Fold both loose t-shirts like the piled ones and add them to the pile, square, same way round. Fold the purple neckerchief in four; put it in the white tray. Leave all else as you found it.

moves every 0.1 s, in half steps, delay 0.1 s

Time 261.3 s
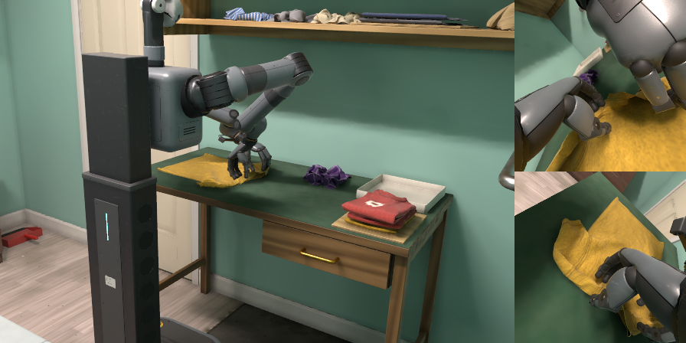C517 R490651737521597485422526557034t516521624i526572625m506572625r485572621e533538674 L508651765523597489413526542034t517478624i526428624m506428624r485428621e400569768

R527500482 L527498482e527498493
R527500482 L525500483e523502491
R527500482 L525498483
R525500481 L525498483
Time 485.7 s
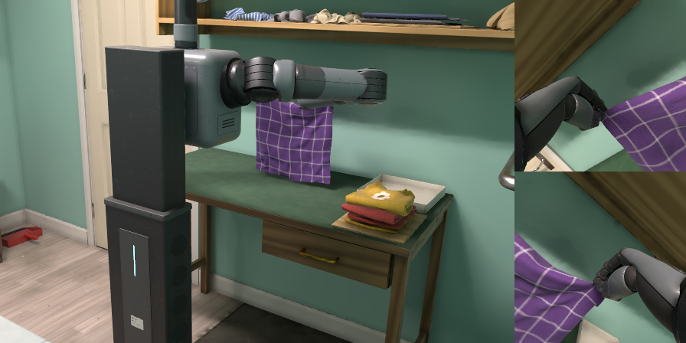C517 R566573719531582548545443569000t515550619i524555624m506555624r487551621e575541595 L504568760531582547454557431000t516452620i524444624m506444624r487449621e393568708

R480536469493500505500 L480536469493500505500
R480536469491500506500 L480536469491500506500
R480536469491500506500 L480536469491500506500
R479536467491500506500 L479534467491500506500
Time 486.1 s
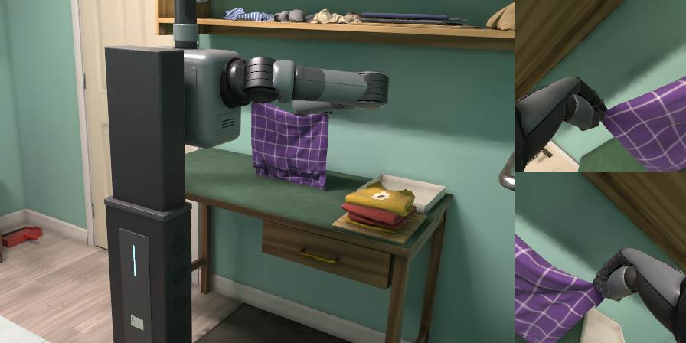C517 R562581713528586543547449572000t515550619i524555624m506555624r487551621e575543592 L500576753528586542453551428000t516452620i524444624m506444624r487449621e388571705

R479536465489500506500e501496485 L479534465489500506500e480500492
R477534466489500506500 L477534466489500506500
R477534466491500506500 L477534466491500508500
R477536466491500506500 L477536466491500508500
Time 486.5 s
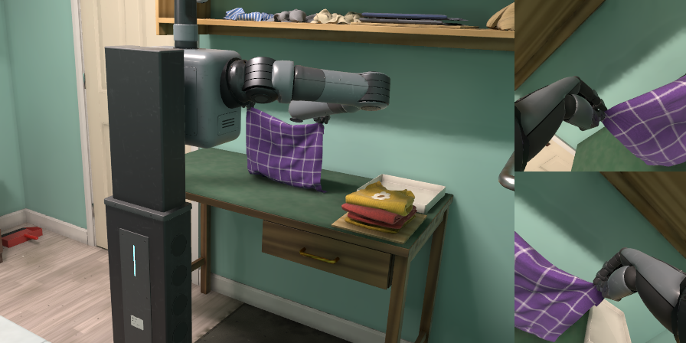C517 R557589705524590536549456575000t515550620i524555624m506555624r487551621e575543589 L495584746524590536451544425000t516452620i524444624m506444624r487449621e383572703

R479536467489500506500 L479536467491500506500
R479534467489500506500 L479536467489500506500
R477534466489500506500 L479534465489500506500
R477534466489500508500 L476534464489500508500
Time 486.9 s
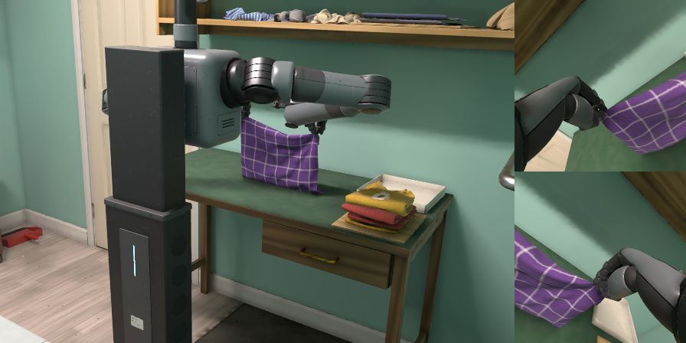C517 R552597698520593530551464578000t515550620i524555624m506555624r487551621e575545586 L490592739520593530449536422000t516452620i524444624m506443624r487449621e379573700

R476536464489500508500e500500490 L476536464489500508500e482498491
R478538464489500506500e499500494 L476536464489500508500
R476536464487500507500 L474536464487500509500
R476536464487500509500 L476536464487500509500
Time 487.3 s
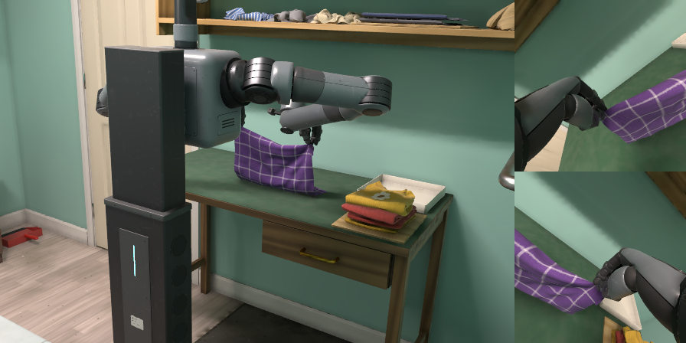C517 R547605690515596522553473581000t515550620i524555624m506555624r487551621e575545584 L485600730515596522447526420000t516452620i524444624m506443624r487449621e375573697

R474536464487500509500 L476536464487500509500
R476536464487500509500 L476536464487500509500
R476536464487500509500 L476536464487500509500
R476538464489500506500 L476536464489500506500
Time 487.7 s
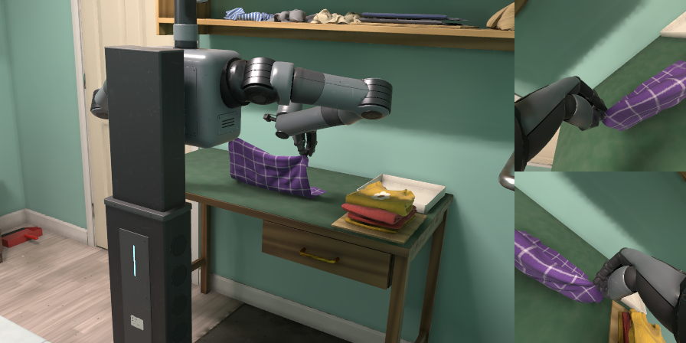C517 R542612681508599513554484583000t515550620i524555624m506555624r487551621e575547582 L480607722509599513446516418000t516452620i524444624m506443624r487449621e372574694

R477534468489500506500 L477534468489500506500
R486520480 L485522478493500505500
hold
hold
